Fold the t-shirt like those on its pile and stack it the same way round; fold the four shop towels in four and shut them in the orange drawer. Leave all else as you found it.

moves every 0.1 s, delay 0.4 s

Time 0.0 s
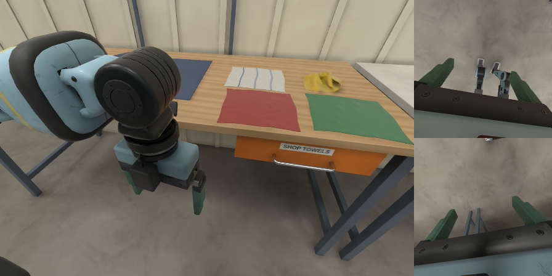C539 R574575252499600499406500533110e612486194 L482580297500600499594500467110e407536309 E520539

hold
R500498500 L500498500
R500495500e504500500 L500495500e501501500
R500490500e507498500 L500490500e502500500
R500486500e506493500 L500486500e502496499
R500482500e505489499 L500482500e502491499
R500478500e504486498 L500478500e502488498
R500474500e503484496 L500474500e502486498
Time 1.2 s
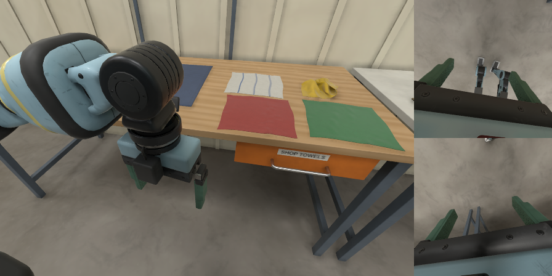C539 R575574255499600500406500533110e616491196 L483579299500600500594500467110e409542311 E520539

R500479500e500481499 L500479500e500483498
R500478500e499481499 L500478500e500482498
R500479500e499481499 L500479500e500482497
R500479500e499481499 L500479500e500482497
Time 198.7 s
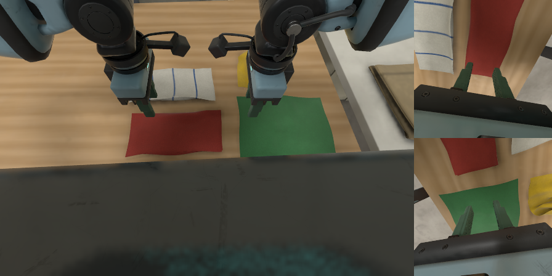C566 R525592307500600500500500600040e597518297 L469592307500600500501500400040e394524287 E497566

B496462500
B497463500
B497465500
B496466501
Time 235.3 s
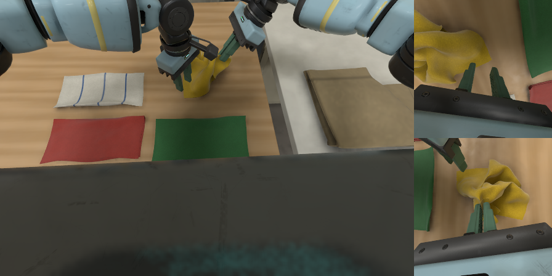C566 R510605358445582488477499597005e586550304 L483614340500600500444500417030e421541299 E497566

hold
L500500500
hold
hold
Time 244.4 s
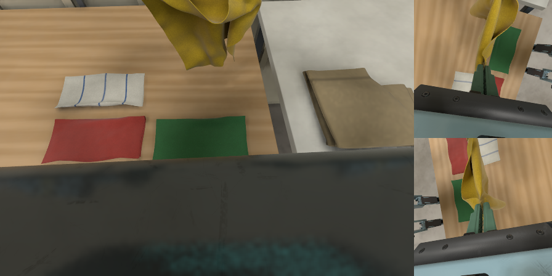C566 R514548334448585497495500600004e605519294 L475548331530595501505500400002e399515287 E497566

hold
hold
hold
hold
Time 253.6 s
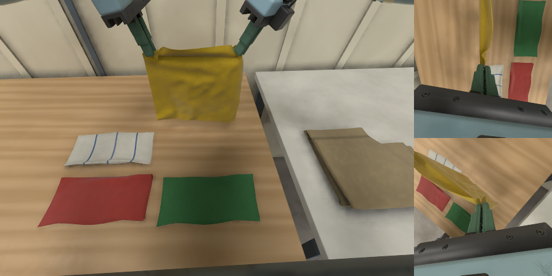C550 R518556356459590512563519576002e594519294 L468556353524597502481506402002e415522290 E497550

B498523500
B498525500
B498526500
B497528500
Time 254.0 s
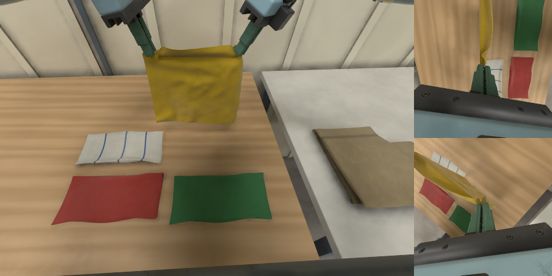C550 R518556356459590512563519576002e594519295 L468556353524597502481506402002e415522290 E497550

B497529500
B497531500
B497532501
B497533501
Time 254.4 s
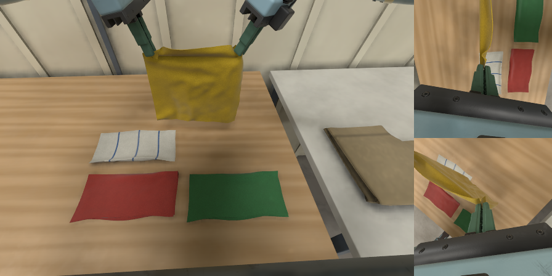C550 R518556356459590512563519576002e594519295 L468556353524597502481506402002e416522290 E497550

B497534500
B497535500
B497536500
B497537500
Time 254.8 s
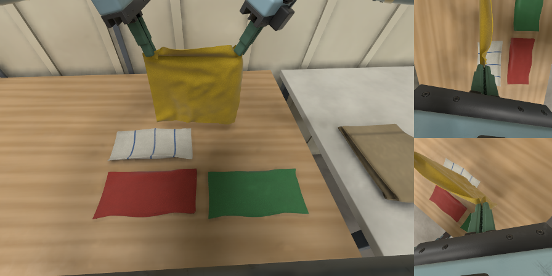C550 R518556356459590512563519576002e595519295 L468556353524597502481506402002e416522290 E497550

B497538500
B497539500
B496539500
B496539500
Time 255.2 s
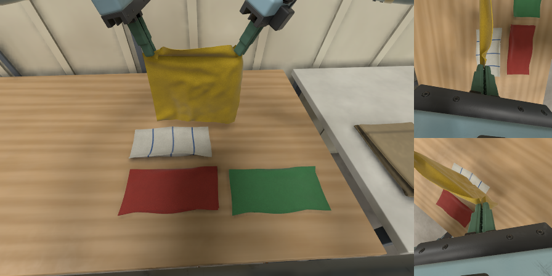C550 R518556356459590512563519576002e595519295 L468556353524597502481506402002e416522290 E497550

B497540500
B497540500
B496540500
B496540500
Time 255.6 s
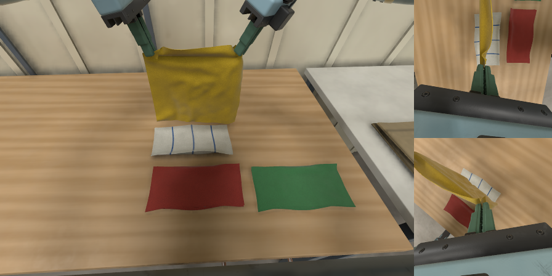C550 R518556356459590512563519576002e593519294 L468556353524597502481506402002e414522290 E497550

B496540500
B497540501
B497540501
B497540500
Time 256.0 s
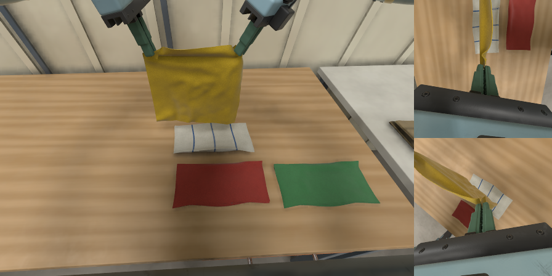C550 R518556356459590512563519576002e595518295 L468556353524597502481506402002e416522290 E497550

B496539500
B496538500
B497537500
B497537500
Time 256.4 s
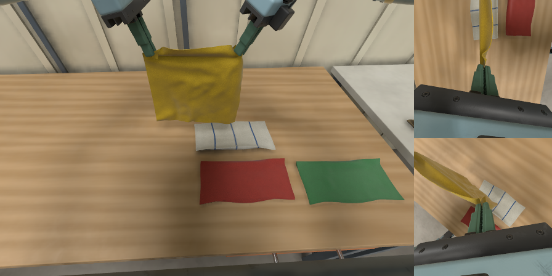C550 R518556356459590512563519576002e595518295 L468556353524597502481506402002e416522290 E497550

B497536500
B497535500
B497535500
B497534500
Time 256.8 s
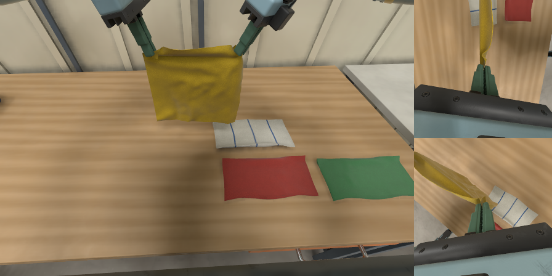C550 R518555356459590512563518576002e593519295 L468556353524597502481507402002e414522290 E497550

B497532500
B497530500
B497529500
B498528500
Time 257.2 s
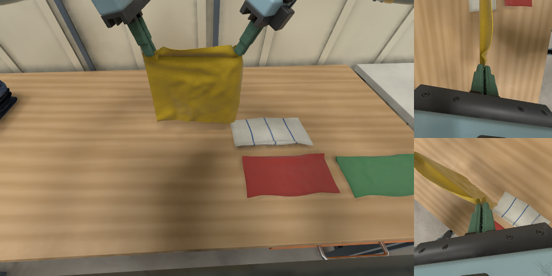C550 R518556356459590512563519576002e595519295 L468556353524597502481506402002e416522290 E497550

B498526500
B498525500
B498523501
B498522500
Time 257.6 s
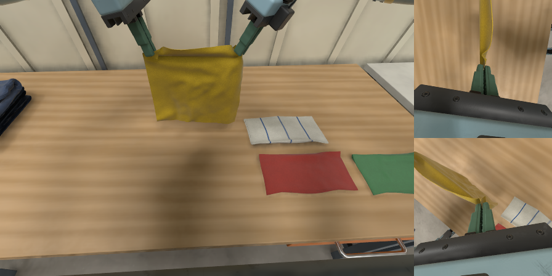C550 R518556356459590512563519576002e595519295 L468556353524597502481506402002e416522290 E497550

B498520500
B498518500
B498516500
B499514500
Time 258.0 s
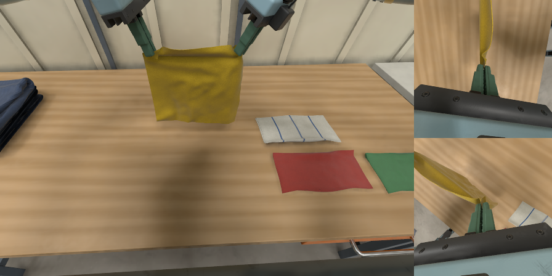C550 R518556356459590512563518576002e594519294 L468556353524597502481506402002e415522290 E497550

B499512500
B499511500
B499509500
B500507500
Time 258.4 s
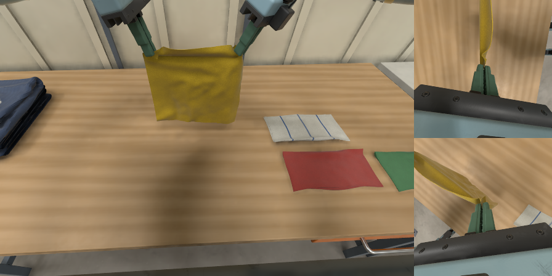C550 R518556356459590512563518576002e594519295 L468556353524597502481506402002e415522290 E497550

B500504500
B500502500
hold
hold
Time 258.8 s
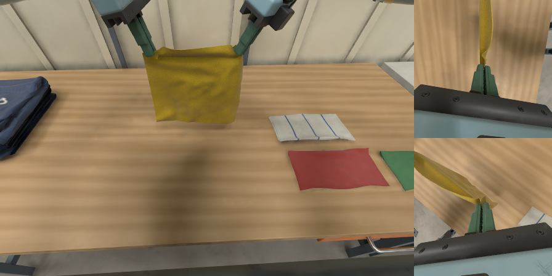C550 R518556356459590512563518576002e594519294 L468556353524597502481506402002e415522290 E497550

hold
R500500500 L500500500
hold
hold
hold
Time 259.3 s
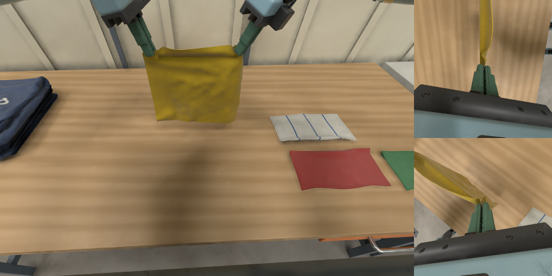C550 R518556356459590512563519576002e593519294 L468556353524597502481506402002e414522290 E497550

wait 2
R500506501 L500506501501501500500
R499512502 L500512502502501500500
R499520503501501500500 L500519503503502501500
R499525502502502500500 L501524502505503501500
R500526496 L502526497505503501500
R500524489501501500500 L500523491505503501500
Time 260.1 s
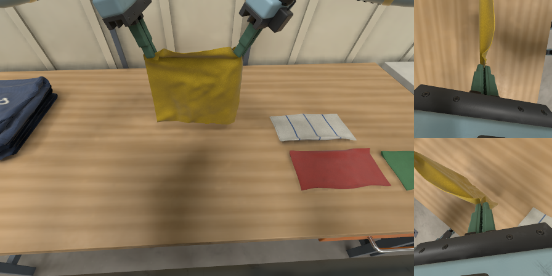C550 R517557356459590512563518576002e593519295 L468558354524597502480507402002e414522290 E497550

R501521484502501500500 L500521485504503501500e480507493
R501519481 L501519481503503500500e480505492
R501519481501501500500 L501518480503503500500
R501519481 L501519481503502501500
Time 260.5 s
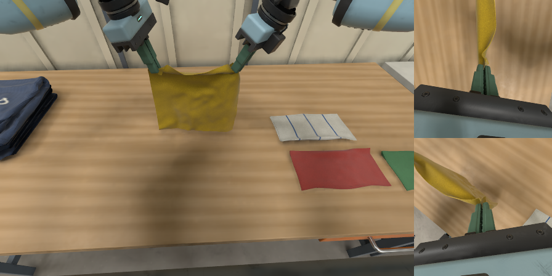C550 R517568355459590514564517575002e595523295 L469568353523597508476513404002e410527290 E497550

R501519481501501500500 L501519482504502501500
R501519481 L501519482504503500500
R501519480501501500500e509501495 L501519481503503500500
R501519481 L501518480503502501500
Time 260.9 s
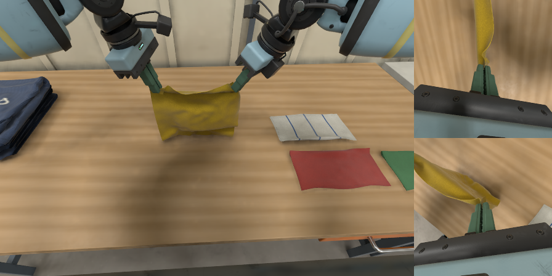C550 R517576347459590517565515574002e602526293 L469577345523597512472518406002e401530287 E497550

R501517481501501500500 L501518480503502501500
R501518480 L501518480503503501500
R501517480501501500500 L500518480503503500500e491503494
R501518479 L500518480504502500500e491504494
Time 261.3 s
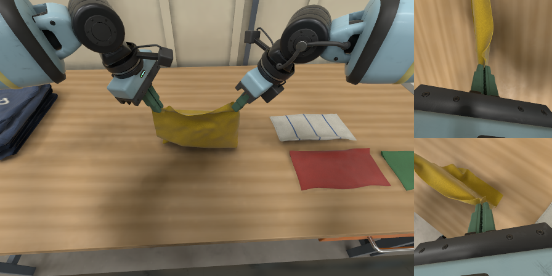C550 R518585339459589519566514574002e606527290 L470585336522596517469523408002e395534284 E497550

R501517479501501500500 L501517480504502501500
R501518480 L501517480503503501500
R501517480501501500500e503502498 L501516481503502500500
R501518480501502500500 L501518480503502500500
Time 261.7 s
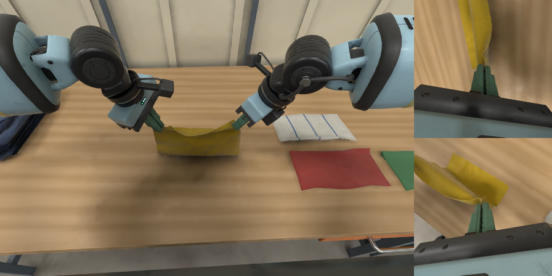C550 R518593330460589521567513573002e610529289 L470593327522595521465527410002e390536281 E497550

R500517480 L501518479504503501500
R501518479501501499500 L501518480504503501500
R501517480 L501518480503502501500
R501518480501501500500 L501517480503502501500
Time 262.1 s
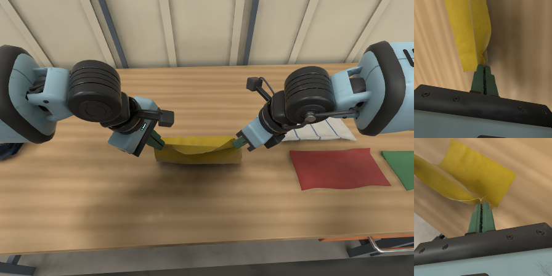C550 R519600321460589523568512572002e612531287 L470600318523594525462532413002e387539279 E497550

R501518480501501500500 L501518480503502501500
R501518479501501500500e500511501 L501518480504502501500
R501517479501501500500 L501518479504503500500
R501517479501501500500 L500517479503503500500e499510498
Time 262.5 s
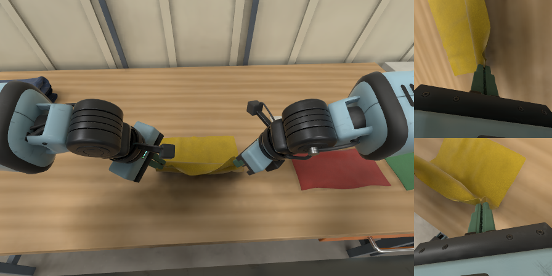C550 R519608312461589525569511571002e613535287 L471608309522593529459536416002e385544277 E497550

R501517479501501500500 L500517479503502501500
R501516480501501500500 L501516480504502501500
R501513484501501500500 L502513484503502500500
R500510488 L501510488502502500500
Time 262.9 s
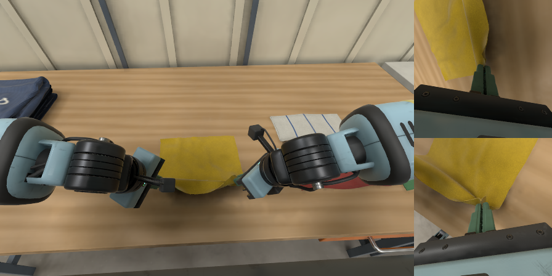C550 R520616302461588527570510570002e614540287 L471616300523592533455540420002e384549276 E497550

R500505493 L500505494
hold
L500500500
hold
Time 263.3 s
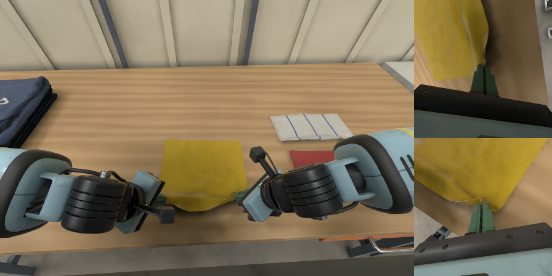C550 R520622295461588529571509570002e614548287 L472622292523590537453543423002e384555276 E497550

hold
R500500500500500500510 L500499500500500500510
R500499500500500500518 L500499500500500500516
L500498500
R501497500 L500497500
R502493499e502492499 L499493498
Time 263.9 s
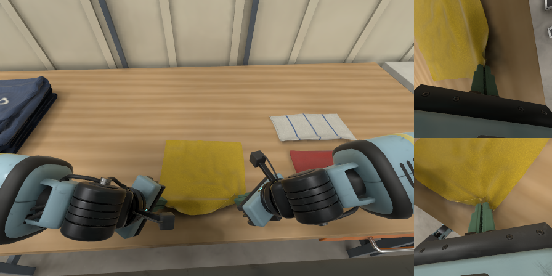C550 R520623294461588529571509570002e614550287 L472623291523590537452544424002e384556276 E497550

R504489497e503491497 L497490496
R504487496e503489497 L497488497
R503487498e504490497 L499492499
R502491499
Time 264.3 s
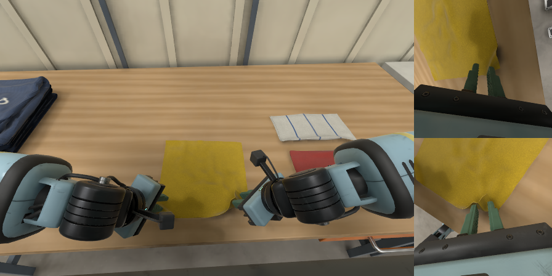C550 R521622294461588529571509570020e614549287 L472622291523590537452544424018e384555276 E497550

hold
hold
hold
R500498503500497498520 L499498502498498501522
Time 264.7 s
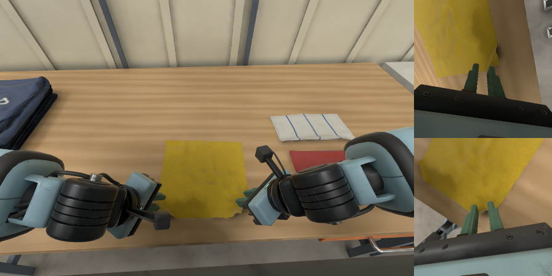C550 R522616293461588529571509570020e616545286 L471618290523590537452544424018e383553275 E497550

R501496506499494496500 L498496506496495501500
R502494509499491494500 L497493510495493501500
R502493512499488492500 L496491512494491502500
R502492513498486491500 L496490513493490502500
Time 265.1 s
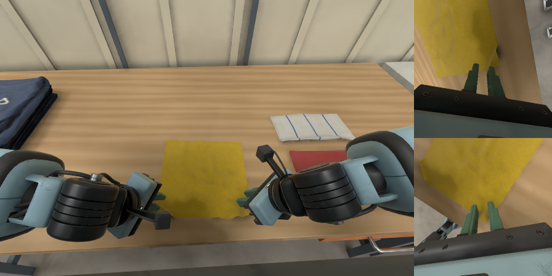C550 R522616292462588528571509570023e617545286 L471618290523590536452543423019e383553275 E497550

R502491513498486492500e489476504 L496490513493490502500
R502491514498486492500 L496490513493490502500
R502491514498486491500 L496490512492490501500
R502491513498486491500 L496490513492490501500
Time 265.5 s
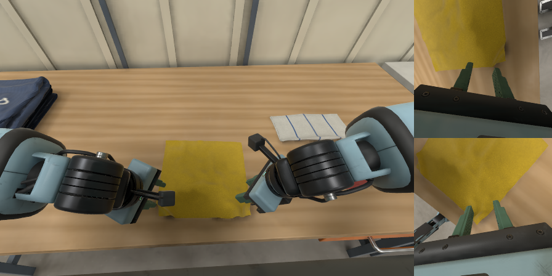C550 R523613297467592522560503580040e614538287 L469615295517594531461535415040e384550277 E497550

R502491513498486492500 L496491513493491502500
R503491513498486492500 L496491512493491502500
R503491513498486492500 L497490512493490502500e507490505
R502490514498486491500 L496490513493490502500
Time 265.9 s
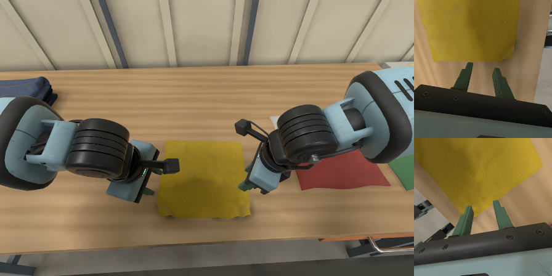C550 R524610303475596512541499591040e609529289 L468610300510597522474524406040e386546279 E497550

R503491514499487491500 L496490512493490502500
R503491513498486492500 L496490512493490502500
R503491513498486492500 L497490512493491502500
R502493511499489493500e487493504 L498492510494493501500
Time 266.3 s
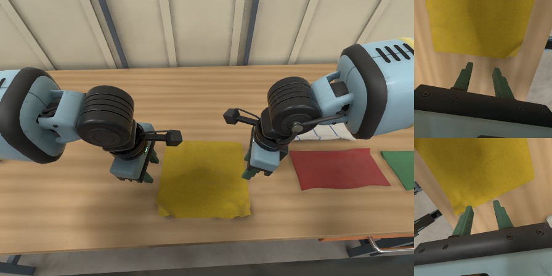C550 R525606309485599505521498598040e604524291 L466606306504599513488513402040e389542281 E497550

R501495508499493495500e490495503 L498495507496495501500
R501497504e496497501 L498497504498497501500
R500499501500499500500
hold
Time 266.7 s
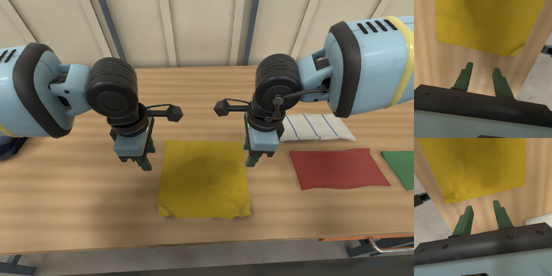C550 R526602314497600501500499600040e598522293 L464602311501600502501502400040e392540283 E497550

hold
R500505499 L503506501
R499512498500501499500 L506513501501501500500
R497521497500502499500 L509521502501502500500
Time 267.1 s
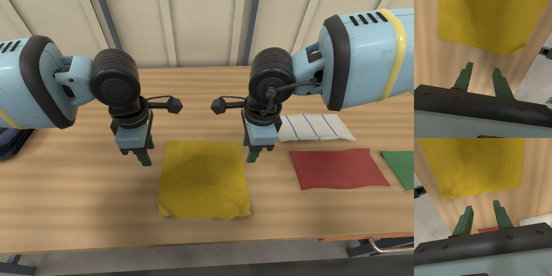C550 R526601316500600500495500600040e596521294 L464601313500600499505499400040e393539284 E497550

R496526496500503500500 L511526503500503500500
R497529495500503500500 L512528503500503500500
R497529495500503500500 L511528503501504500500e511513506
R498529496500503500500e493512506 L508530502501504500500e509513505
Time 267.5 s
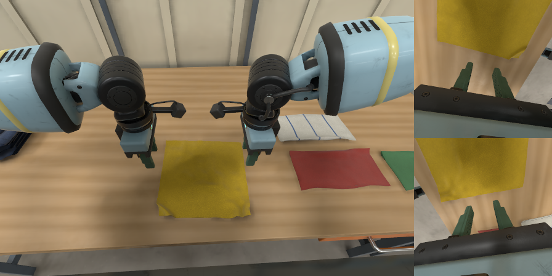C550 R526605316500600500496500600040e595522295 L466605313500600500504500400040e394541284 E497550

R499528498501503500500 L505529502500503499500e506514503
R499524499 L502524501500502499500
R500517500500501500500 L501516501
R500509500 L500509499
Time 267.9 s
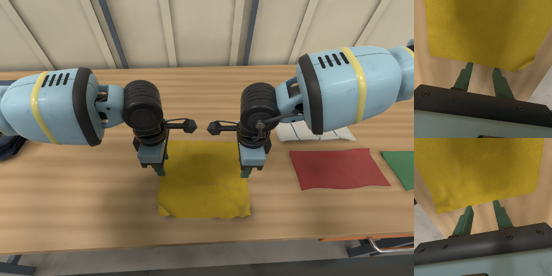C550 R524617313500600500501500600040e592528297 L470617314500600500499500400040e399547287 E497550

hold
hold
R500500500 L500500500
hold
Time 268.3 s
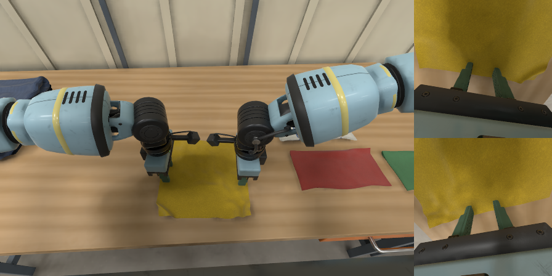C550 R524626313501600500504500600040e590532299 L472626314500600500496500400040e402552288 E497550

R500501500 L500502500
R500502500 L500503500
R500503500 L500503500
R500504500 L500503500
R500504500 L500504500
R500503500 L500504500
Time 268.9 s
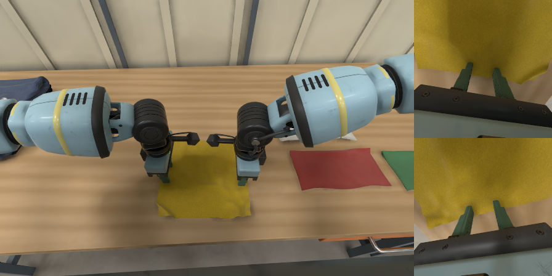C550 R524626313501600500504500600040e589533299 L471626314500600501496501400040e401552288 E497550

R500504500 L500503500
L500504500
R501503500
hold
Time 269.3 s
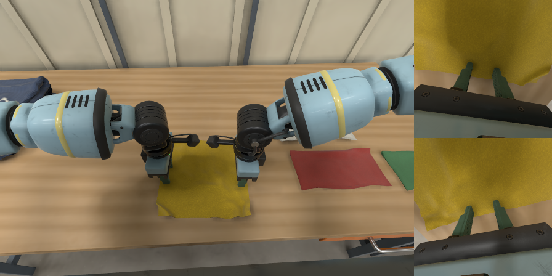C550 R524627313501600500504500600040e589534299 L471628314500600501496501400040e402553288 E497550

hold
R500503500500500500492 L500504500500500500492
L500503500
hold
hold
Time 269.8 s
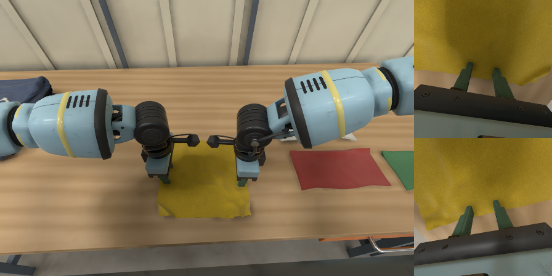C550 R524627313501600500504500600040e589534300 L471628315500600500496500400040e402553288 E497550

R501503501501500500495 L500503501501500500495
hold
hold
hold
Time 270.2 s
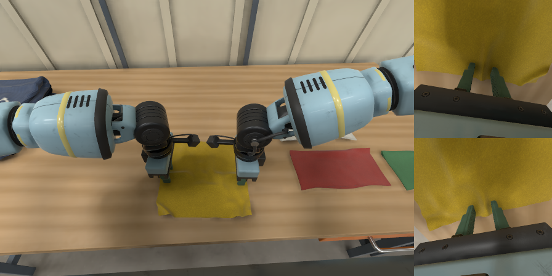C550 R524627313500600500503500600032e589534300 L471628315500600500496500400032e402553288 E497550

R501503501500500500494 L500503501500500500494
hold
hold
hold
R501504501500500500494 L500504501500500500494
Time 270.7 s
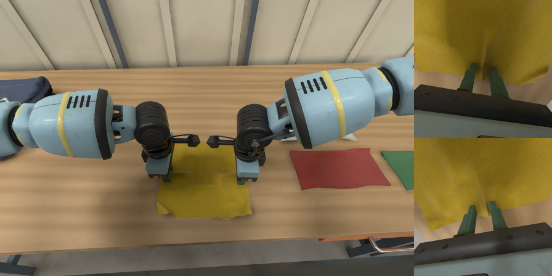C550 R524627313500600500503500600027e589534300 L472628315500600500496500400027e402553288 E497550

hold
R500503501 L499503500
hold
R501503500500500500494 L500503500500500500494
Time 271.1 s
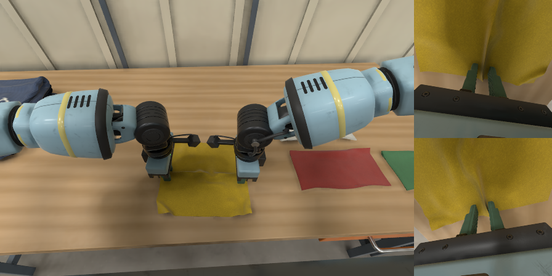C550 R524627313500600500503500600016e590534300 L472628315500600500496500400016e402553288 E497550

R501503500
L500504501
hold
R500503500500500500497 L499503500500500500497
hold
